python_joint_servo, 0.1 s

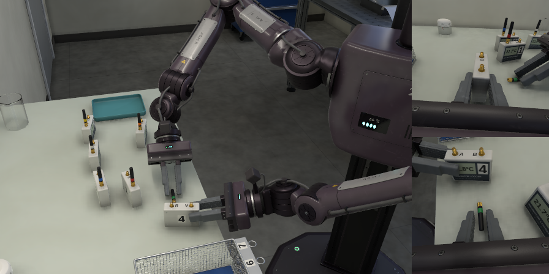R joints 48 121 -83 119 -12 30 -115, 375 -431 15, 58 46 -67, 62 -78 0, 18. L joints 94 -15 -130 88 21 -41 -72, 431 -335 38, 49 -85 -21, -87 -50 0, 24. Torso joints 565. Camera 1002 8 692, -73 -40 -56, -49 87 1
right.servo_j([0.844, 2.108, -1.451, 2.075, -0.204, 0.521, -2.005])
right.gripper.move(0.018)
left.servo_j([1.642, -0.265, -2.269, 1.532, 0.360, -0.708, -1.260])
left.gripper.move(0.024)
torso.move(0.565)

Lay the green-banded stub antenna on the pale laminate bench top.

right.servo_j([0.844, 2.107, -1.451, 2.075, -0.205, 0.520, -2.004])
right.gripper.move(0.016)
left.gripper.move(0.000)
